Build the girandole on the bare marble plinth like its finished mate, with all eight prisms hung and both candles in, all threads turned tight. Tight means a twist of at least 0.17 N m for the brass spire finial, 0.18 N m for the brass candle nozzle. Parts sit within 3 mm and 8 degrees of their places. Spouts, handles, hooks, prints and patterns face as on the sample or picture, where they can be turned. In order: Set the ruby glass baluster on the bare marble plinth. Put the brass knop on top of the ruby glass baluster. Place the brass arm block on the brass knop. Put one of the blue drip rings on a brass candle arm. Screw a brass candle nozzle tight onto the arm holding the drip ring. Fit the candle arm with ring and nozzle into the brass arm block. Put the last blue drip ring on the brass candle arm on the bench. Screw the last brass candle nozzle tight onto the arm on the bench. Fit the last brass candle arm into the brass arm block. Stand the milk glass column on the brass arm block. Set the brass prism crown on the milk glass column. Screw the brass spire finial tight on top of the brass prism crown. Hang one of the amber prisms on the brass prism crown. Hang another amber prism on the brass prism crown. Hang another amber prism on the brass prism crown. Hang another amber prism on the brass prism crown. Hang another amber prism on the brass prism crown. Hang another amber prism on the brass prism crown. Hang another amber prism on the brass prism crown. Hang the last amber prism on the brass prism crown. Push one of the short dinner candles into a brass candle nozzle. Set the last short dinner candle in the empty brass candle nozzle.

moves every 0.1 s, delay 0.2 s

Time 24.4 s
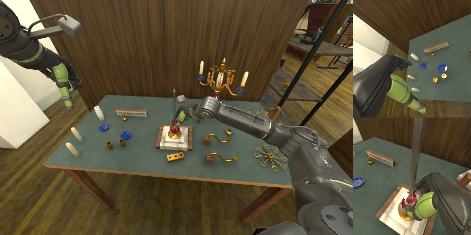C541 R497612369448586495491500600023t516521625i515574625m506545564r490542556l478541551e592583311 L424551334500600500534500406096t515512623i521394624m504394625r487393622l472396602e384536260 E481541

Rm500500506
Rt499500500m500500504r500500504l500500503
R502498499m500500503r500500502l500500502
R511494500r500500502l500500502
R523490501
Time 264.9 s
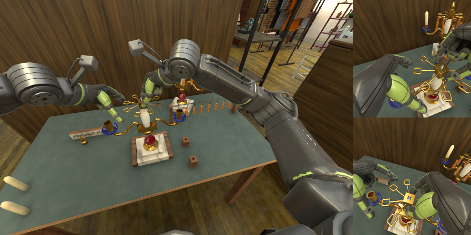C542 R469568346452587488475499597021t515522624i516572625m507544567r490541559l478540553e568562324 L450573341548587513526500404096t515512623i523394624m506393625r490460566l479461559e379533256 E485542

R506487500m500500505l500500502 L491498497499496502500
R512476502m500500502r500500502 L480498495498491504500
R521467504m500500502r500500502l501500502 L471498492498488506500e496492488
R530464504r500500502 L464497491497485507500
R542471497r500500502l500500502 L459496491496482508500
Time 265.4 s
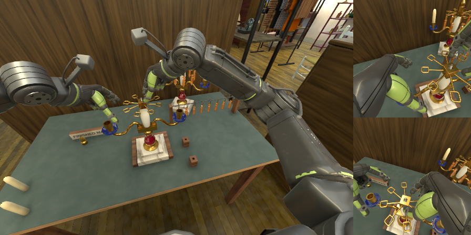C542 R474559348452587488475499597020t515522625i515571626m507544572r490540564l478540557e570558323 L442573340542589516537500407096t515512623i523394624m506393625r490460566l479461559e377531253 E485542

R551481488r500500502l500500502 L457498491495481508500
R551490483 L459497491496483508500
R546496482 L464498492496485507500e499494493
R535499484500499500500 L471498494496487505500e501493496
R525500488 L479498496497491504500
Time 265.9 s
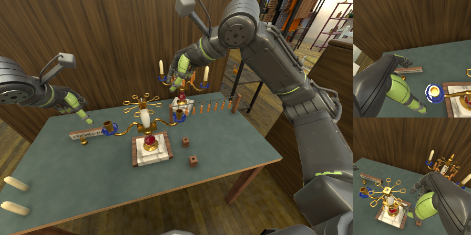C542 R499550342451586488475499597020t515522625i515571626m507544574r490540566l478539560e589556316 L418573335524595520564500424096t515512623i523394624m506393625r490460566l479461559e375529246 E485542

R514500493 L488499498498495502500
L496499499
hold
hold
hold
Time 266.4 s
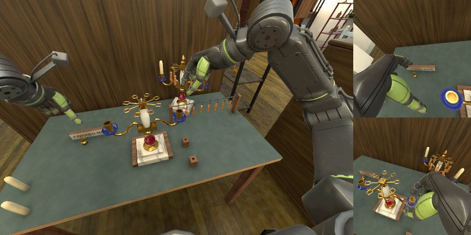C542 R506550339451586488474499597020t515522625i515571626m507544574r490540566l478539560e596557312 L412573335519596519571500430096t515512623i523394624m506393625r490460566l479461559e375528246 E485542

hold
L502499499
L502499499
hold
hold
B503500500
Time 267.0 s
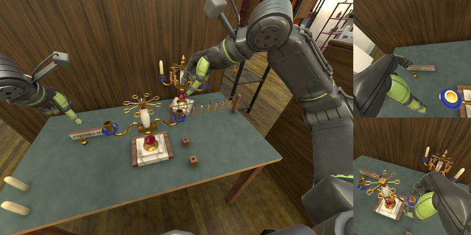C542 R506550339451586488474499597020t515522625i515571626m507544574r490540566l478539560e595557312 L413573334519596519571500430096t515512623i523394624m506393625r490460566l479461559e375528246 E485542

B513500500
B527500500
B539499500
B546499499
B548499499
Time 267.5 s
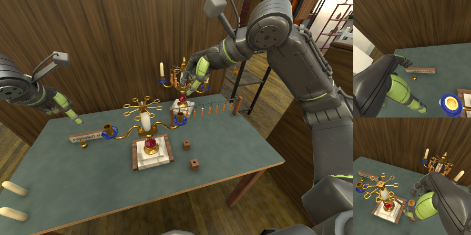C542 R506550340451587488474498597020t515522625i515571626m507544574r490540566l478539560e595557314 L413572335519596520571500430096t515512623i523394624m506393625r490460566l479461559e375528248 E485542

B545499499
B536499500
B523500500
hold
hold
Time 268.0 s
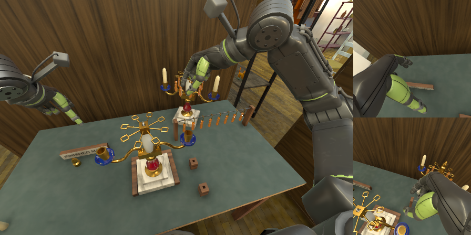C542 R506551338451586487474500597020t515522625i515571626m507544574r490540566l478539560e596557310 L413573333519596518571499430096t515512623i523394624m506393625r490460566l479461559e375528243 E485542

hold
hold
hold
hold
hold
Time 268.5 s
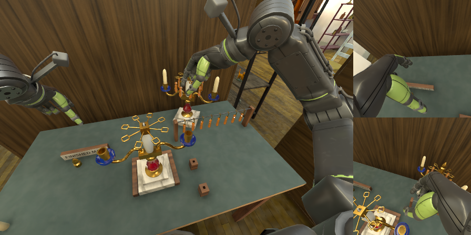C542 R506550339451587488474499597020t515522625i515571626m507544574r490540566l478539560e595557313 L413573335519596519571500430096t515512623i523394624m506393625r490460566l479461559e375528246 E485542

hold
hold
hold
L497506496499494501500t500495501i500508501m500506500
L493514493498488502500t500489501i500516501m500512500
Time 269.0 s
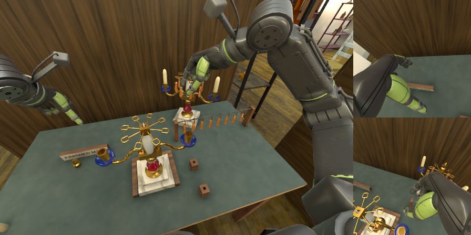C542 R506550339451586488474499597020t515522625i515571626m507544574r490540566l478539560e595557312 L413573334519596519571500430096t515512623i523394624m506393625r490460566l479461559e375528246 E485542

L491521490497483502500t500485501i500515501m500512500
L489526488496479503500t500487500i500513500m500512500
L487529486496476503500t500488500i500513500m500512500
L486531485495474503500t500487500i500512500m500512500e507503517
L485531485494474502500t500487500i500512500m500512500e508504518
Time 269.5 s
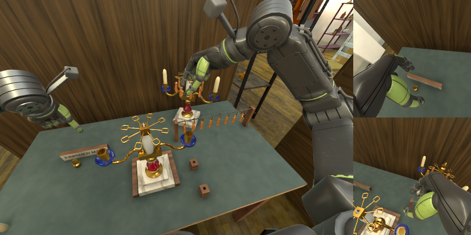C542 R506550339451586488474499597020t515522625i515571626m507544574r490540566l478539560e595557312 L407585329509598518590500457066t515494624i523416625m506411625r490460566l479461559e377530251 E485542

L485531486494474501500t500489500i500505500m500512500e508506518
L485532486494474501500t500492500i500505500m500510500e506511517
L484532486494474501500t500499500i500502500m500501500e505515516
L484533487495474500500t501493498i500507499m500503499r500500498l500500498e504518515
L484534488495474499500t500499500i500501500m500502500r500499500l500501500e504518514
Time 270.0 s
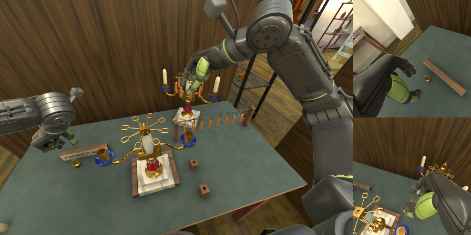C542 R506550339451586488474499597020t515522625i515571626m507544574r490540566l478539560e595557312 L398603321500600508600500506037t515479624i523428625m506427625r490460566l479461559e380534260 E485542

L485535490495477499500t501491499i500503500m500506499r500500499l500500499
L486534494496481499500t500499500i500500501m500501500r500500501l500500501
L490529501498489499500t500502500i500499500
L493522506499496499500
L497512505m500499501
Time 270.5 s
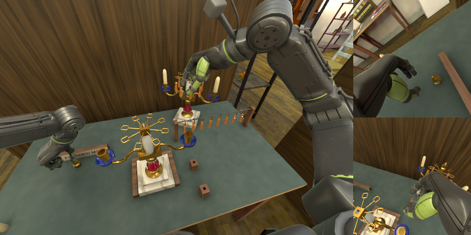C542 R506550339451587488474499597020t515522625i515571626m507544574r490540566l478539560e596557312 L391622318500600500591500542030t516475624i523431626m506429625r490460566l478461559e382545266 E485542

hold
hold
hold
hold
hold
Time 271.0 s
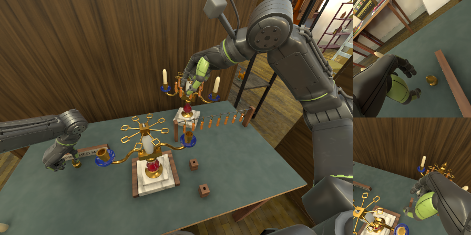C542 R506550339451586488474499597020t515522625i515571626m507544574r490540566l478539560e596557312 L390625319500600500590500543034t515478624i523429625m506428626r490460566l478461559e383547267 E485542

L499499500
hold
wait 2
L497503506
L494508512
L494513513
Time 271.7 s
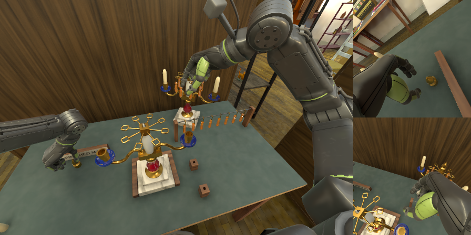C542 R506550339451586488474499597020t515522625i515571626m507544574r490540566l478539560e596557312 L389626320500600500590500543034t515478624i523429625m506428626r490460566l478461559e383548268 E485542

L495516511
L497518507e508510510
L499519504e507509508
L499517501
L499513500
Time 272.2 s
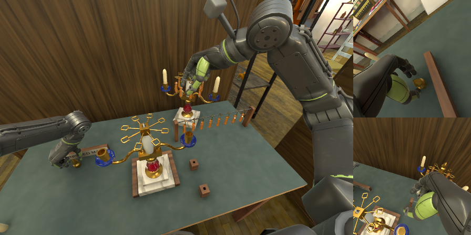C542 R506550339451587488474499597020t515522625i515571626m507544574r490540566l478539560e595557312 L387634326500600500590500543034t515478624i523429625m506428626r490460566l478461559e387553273 E485542

L500507500
hold
L500499499
hold
hold
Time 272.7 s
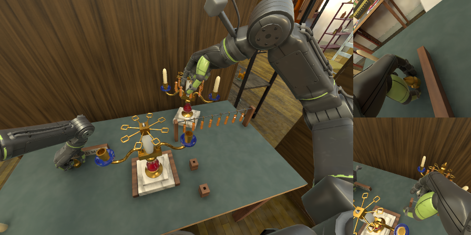C542 R506550339451586488474499597020t515522625i515571626m507544574r490540566l478539560e595557312 L386639326500600500590500543034t515478624i523429625m506428626r490460566l478461559e388555274 E485542

hold
Lt500496501i500504501m500505500
Li500504501
Lt500496500i500505500m500506500
Lt500495500i500507500m500506500
Lt500495500i500507500m500506500
Lt499500500i500507500m500501500
Lt500496499i500503499m500502499
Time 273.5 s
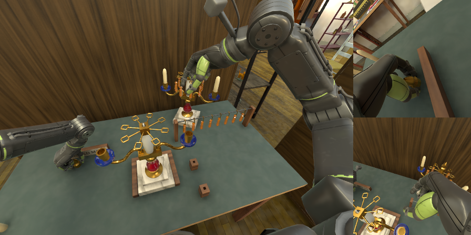C542 R506550339451586488474499597020t515522625i515571626m507544574r490540566l478539560e595557312 L386639326500600500590500543023t515473625i524436626m506435626r490460566l478461559e388555274 E485542

Lt501489497i499504498m500504498r500500498l501500498
Lt501487497m500505498r500500497
Lt501488497l501499497
Lt501488497i499506498m500506498r500500497
Lr500500497l501500498
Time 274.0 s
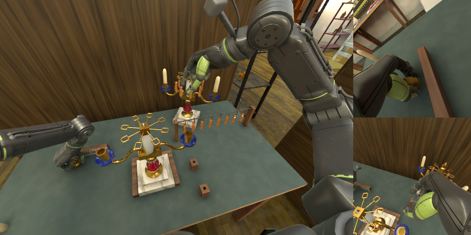C542 R506550339451586488474499597020t515522625i515571626m507544574r490540566l478539560e595557312 L386639326500600500590500543020t515472624i524438626m506436626r490460564l479461558e388555274 E485542

Ll500500498
Lr500500497l500500498
hold
R506502500500498500500 L501492499t501488497m500507498r500499497l500499498
R516508503500494500500 L502479499
R528515507500490500500 L509466498501505500500
R538520509500486500500 L521459497500513500500r500499498l500499498e496474493
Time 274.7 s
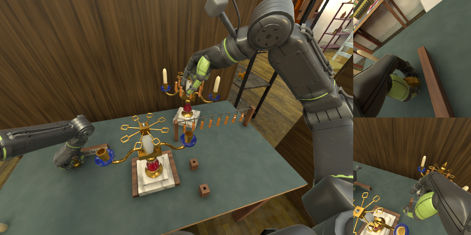C542 R508551339452587486472499596020t515522625i515571626m507544574r490540566l478539560e599558310 L387637326500600500590500543020t515472624i524438626m506437626r490459558l479459553e387553273 E485542

R544524511500483500500 L531457496500519500500t501486496i499507498m500507497e499472495
R548526512500482500500 L537457495500522500500t501485496m500508497r500499499e501474496
R547526512500482500500 L539458495500523500500t501484496r499498499e502474495
R542524511501483500500 L538459495500524500500e505475497
R535520509501486500500 L539460495500524500500e506476497
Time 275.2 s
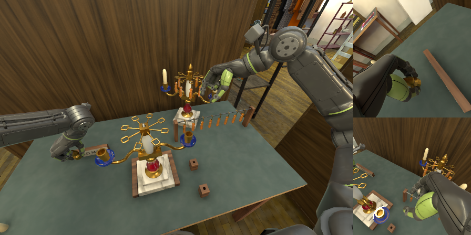C542 R530564345458587473446500584020t515522625i515571626m507544574r490540566l478539560e613565295 L401616325500600501599500514019t515472624i524438626m507437626r490458556l478458551e386539269 E485542

R527515507500489500500 L539459495500524500500i499508498e507476497
R517509504500492499500 L539459494499524500500
R506503501 L539459494499524500500
L538459495500524499500
R499499498 L537459495500524499500
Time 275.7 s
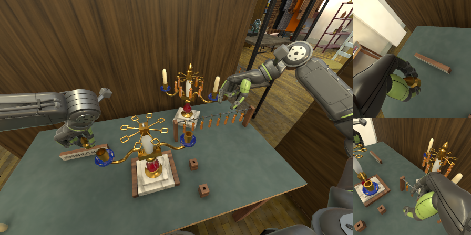C542 R545573349464587465430499571020t515522625i515571626m507544574r490540566l478539560e614566292 L423593322499600500595501469019t515472625i524438626m507437626r490457556l478458551e389526267 E485542

L537457495500524499500e510477495
L536456495500524500500e511477494
L536456495500524500500e511480495
L538457495500524499500e512483497
L541460494500523499500e515484501
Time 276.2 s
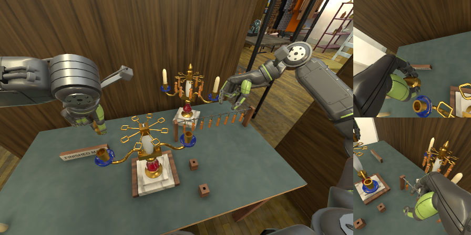C542 R545573349464587465430500571020t515522625i515571626m507544574r490540566l478539560e614566292 L443571320500600500571501430019t515472625i524438626m507437626r490457556l478458551e395514265 E485542

L545467493500522500500e519485505
L548476492500521500500t502485496m499509496e522488508
L547485491500520499500e522492510
L536498493500515499500
L517513496500507499500
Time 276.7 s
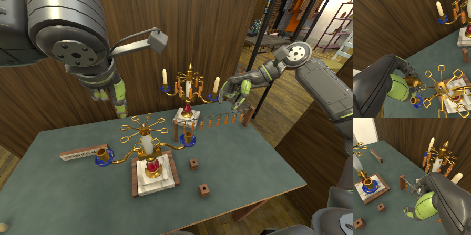C542 R545573349464587465430500571020t515522625i515571626m507544574r490540566l478539560e614566292 L468553317500600500536500407019t516472625i524438626m506437626r490457556l478458551e405507268 E485542

L503518498
hold
hold
L500499498
hold
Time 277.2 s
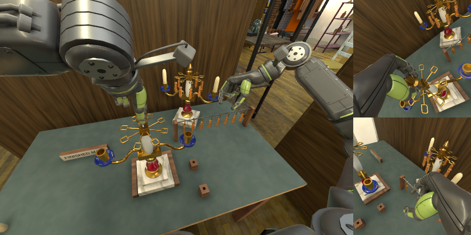C542 R545573349465587465430500571020t515522625i515571626m507544574r490540566l478539560e614567292 L475558316501600500527500404019t516472625i524439626m506437625r490457556l478458551e407509270 E485542

hold
hold
L498499499
R497498499 L497499499
hold
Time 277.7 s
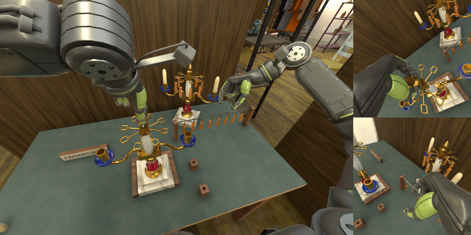C542 R545573349464587465430500571020t515522625i515571626m507544574r490540566l478539560e614566292 L475559316501600500527500404019t516472625i524439626m506437625r490457556l478458551e407509270 E485542

hold
hold
L500500498
L500502498
L500503499
L500503499
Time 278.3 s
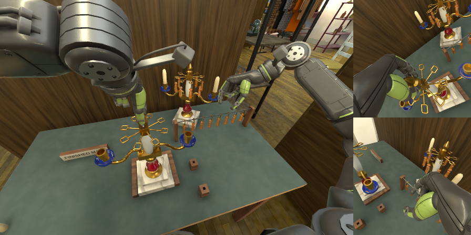C542 R545573349464587465430500571020t515522625i515571626m507544574r490540566l478539560e614567292 L475559316501600500527500404019t516472625i524439626m506437625r490457556l478458551e407509271 E485542

L500504499501501500500t500484496m500508497
L499504498
L499504498500500500500
L499504499
L499504499
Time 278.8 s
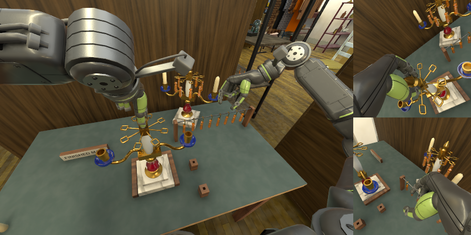C542 R545573349464587465430500571020t515522625i515571626m507544574r490540566l478539560e614567292 L475562316501600500526500403019t516472625i524439626m506437626r490457556l478458551e406510271 E485542

L499504499
L499503499
L499501498
hold
hold
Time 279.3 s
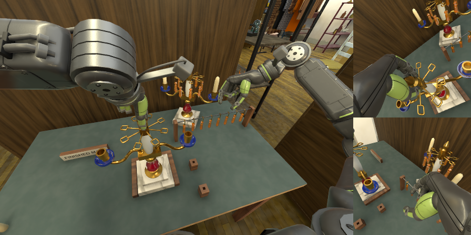C542 R545573349464587465430500571020t515522625i515571626m507544574r490540566l478539560e614567293 L475564316501600500526500404019t516472625i524439626m506437626r490457556l478458551e406511272 E485542

L500499499
L501498499
L500498500
L498498500
hold
L497498498
R499499499 L497498497
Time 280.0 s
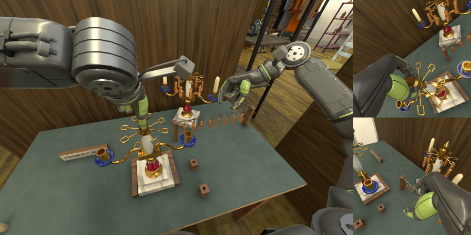C542 R545573349464587465430500571020t515522625i515571626m507544574r490540566l478539560e614567293 L475563316501600500526500403019t516472625i524439626m506437626r490457556l478458551e406511272 E485542

L498498497
L499498497
L500498497
L501498498
L501498499
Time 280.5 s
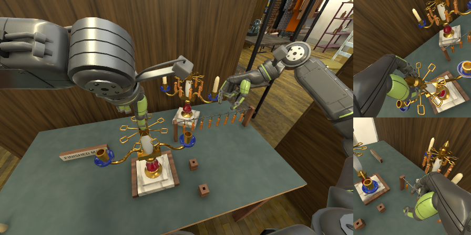C542 R544573349464587465430500571020t515522625i515571626m507544574r490540566l478539560e614567292 L475563316501600500526500404019t516471625i525439626m506437626r490457556l478458551e406511272 E485542

L500498499
L499498499
hold
hold
hold
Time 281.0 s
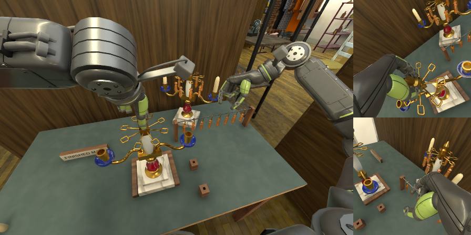C542 R545573349464587465430500571020t515522625i515571626m507544574r490540566l478539560e614567292 L475563316500600500526500403019t516472625i524439626m506437626r490457556l478458551e407511272 E485542

L499499499
L499501499
L499502498
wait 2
L499500499500513500500e489505496
L499499498500528500500
L499499498500541500500
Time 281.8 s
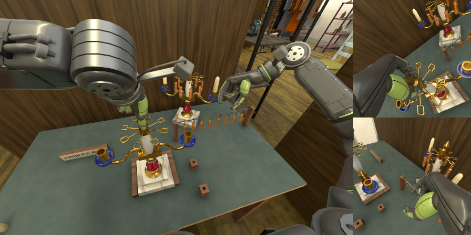C542 R545573349464587465430500571020t515522625i515571626m507544574r490540566l478539560e613567293 L475563316501600500519500402019t516472625i524439626m506437626r490457556l478458551e404512271 E485542

L499500498500548500500
L499499498500550500500e471533494
L499499498500550500500
L499499498500549499500
L499499498500549499500
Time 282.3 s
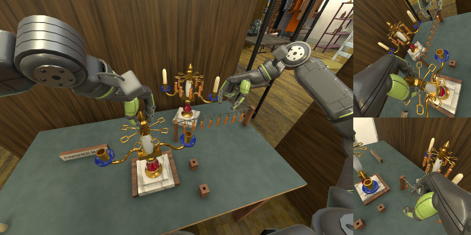C542 R545573349464587465430500571020t515522625i515571626m507544574r490540566l478539560e614567292 L475563316500600500438500421019t516471625i524439626m506437626r490457556l478458551e390527269 E485542

L498499498500551500500
L498499498501554500500
L499500498501557500500
L498500498500559500500
L498499498500556500500
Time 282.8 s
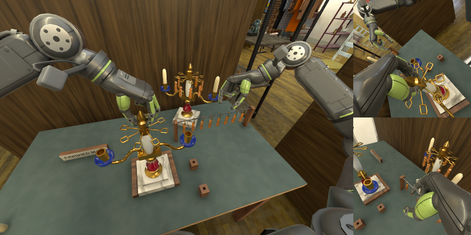C542 R545573349464587465430500571020t515522625i515571626m507544574r490540566l478539560e614567292 L475563315500600500400500507019t516471625i524438626m506436626r490457556l478458551e395543279 E485542

L499499498500546500500e537500522
L499499498500534500500
L499499498501518500500
hold
hold
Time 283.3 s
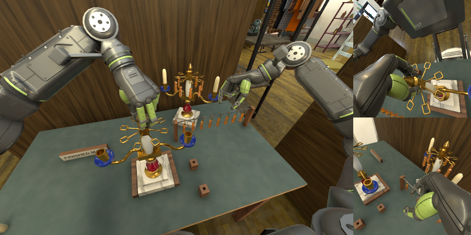C542 R545573349464587465430500571020t515522625i515571626m507544574r490540566l478539560e614566292 L475563315501600499431501573019t516471625i524439626m506437626r490457556l478458551e411545289 E485542

hold
Li498507498m500508497
L499499499500499500500t500493498i499503499m500504499
L500500500500496500500t500501500i500499500m500499500
L500500500500486500500t500502500i500498500m500498500
L500499500500475500500t500504500i500496500m500496500
L499499499500462500500t500505499i500492499m500494499r500502502l500501502e470497483
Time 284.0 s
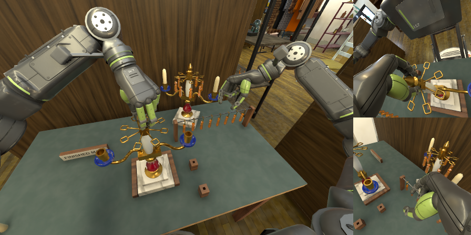C542 R545573349464587465430500571020t515522625i515571626m507544574r490540566l478539560e614567292 L475564315501600500428501569022t516473625i524437626m506435626r490457556l478458551e409545289 E485542

L499499499500452500500t499504499i499493499m500496499r500501504l500501503
L498499499500448500500t499501500i499496500r500502507l501502506
L498499498501448500500t499499500i499500500l501501504e470483472
L499499498501448500500r500500504l500500503
L500499499500449499500i500501500r500500502l500500502
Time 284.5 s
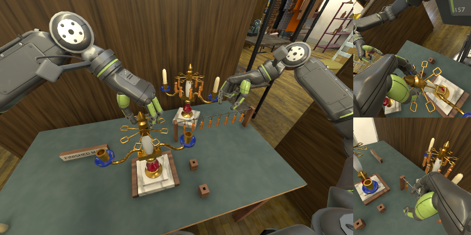C542 R545573349464587465430500571020t515522625i515571626m507544574r490540566l478539560e614567292 L475564316500600500400500496033t515477624i524429625m506430625r490459561l478460555e392541276 E485542

L500499499500451499500t500499500m500501500r500500502
L499499499500452499500r500500502
L499499499500451500500r500500502l501500501e512465494
L499499498500450500500
L500498498500449500500r500501501
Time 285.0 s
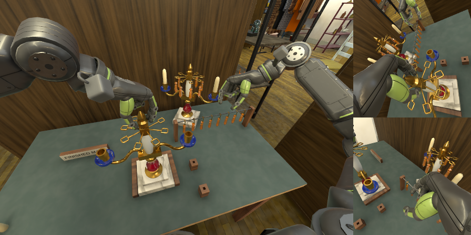C542 R545573349464587465430500571020t515522625i515571626m507544574r490540566l478539560e614567292 L475564316500600500443500418030t515476624i523430626m506431625r490459565l478460558e391525269 E485542

L500498499500447500500l500501501
L499499499500447500500e546467511
L499499498500447500500
L499499498500447500500
L499500498500447500500e552479505
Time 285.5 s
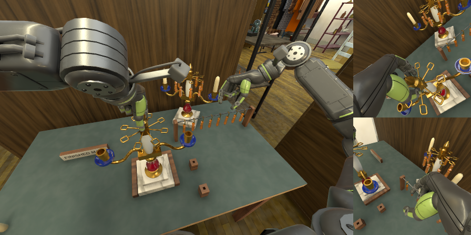C542 R545573349464587465430500571020t515522625i515571626m507544574r490540566l478539560e614567292 L475564316500600500536500407030t515476624i523430626m506431625r490460566l478461560e411508273 E485542

L500500498500453500500e547478498
L500498498500463500500e539482494
L499498498500477500500
L499499498500490500500
hold
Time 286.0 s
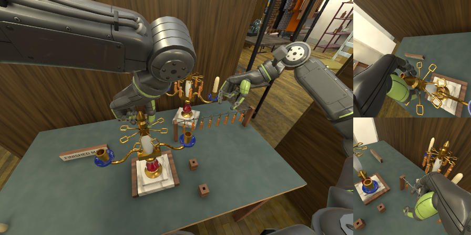C542 R544573349464587465430500571020t515522625i515571626m507544574r490540566l478539560e613567292 L474563316500600501593500464030t515476624i523430626m506431625r490460566l478461560e431499273 E485542

hold
hold
hold
hold
L500499498
hold
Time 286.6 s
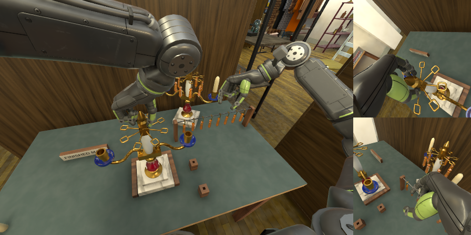C542 R544573349464587465430500571020t515522625i515571626m507544574r490540566l478539560e613567293 L475564315500600500595500468030t515476624i523430626m506431625r490460566l478461560e432499273 E485542

hold
Lt500499500i500502500m500501500
L499499499500501500500t500495500i500505500m500505500
L499499499500504500500i500505500
L499499499500514500500t500495500i500506500m500505500
L499499499500525500500t500501500i500506500m500505500e483498494
L499499499500538499500t500499500i500501500m501500500
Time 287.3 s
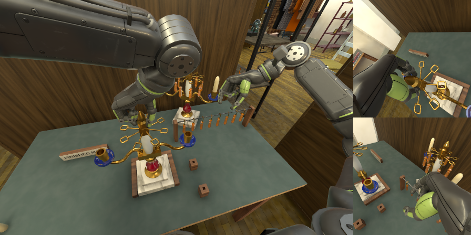C542 R544573349464587465430500571020t515522625i515571626m507544574r490540566l478539560e613567292 L475564315500600500591500459022t515473625i524435626m506436625r490460566l478461560e430499273 E485542

L499499499500548499500t500493498i500503499m500501499r500500499l501500499
L500500498500552500500t501485497i499505498m500504498r500500497l501500497e453513491
L500499499500552500500t501482495i499508497m499507497
L500499499500552500500t501484495i499509497r500500497l501500497
L500499499500552500500t502484495i499510497m500508497r500500497l501499497e455532493
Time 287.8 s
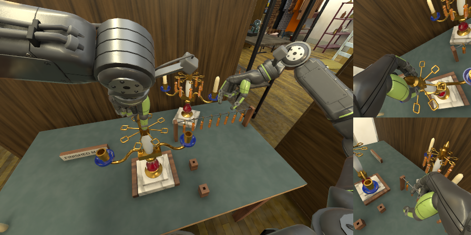C542 R545573349464587465430500571020t515522625i515571626m507544574r490540566l478539560e614567293 L475564316500600500528500404020t515471624i524436626m506437625r490460564l479461557e409505268 E485542

L500499499500552499500
L500499499501551499500r500500497l500500498
L500499499501550500500r500499497l500500498
L501499499500548500500
L501499498500549500500
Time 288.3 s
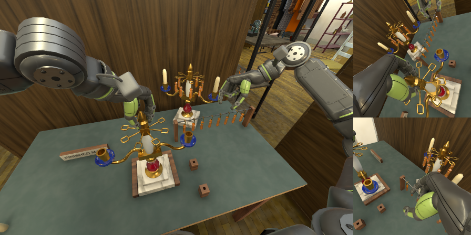C542 R545573349465587465430500571020t515522625i515571626m507544574r490540566l478539560e614567292 L475564316500600500438500422019t514471624i524436625m507437625r490460560l479461554e390524267 E485542

L500499498501550500500r500499498l500499499
L500499498500551500500
L501499498500553500500
L500499498500554500500t503483496r500499499l500499499e531516529
L500499497500553500500
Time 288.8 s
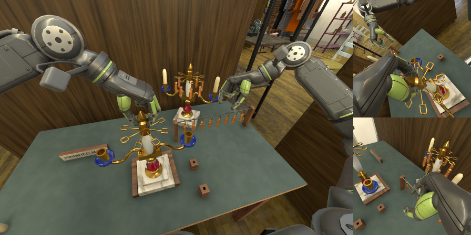C542 R545573349465587465430500571020t515522625i515571626m507544574r490540566l478539560e614567292 L475564316500600500400500504019t515472624i524437625m507438625r490459557l478459552e395540278 E485542

L500499497500547500500
L500499497500537500500t503483495m499506498r499499499e531499517
L500499497501524500500
hold
hold
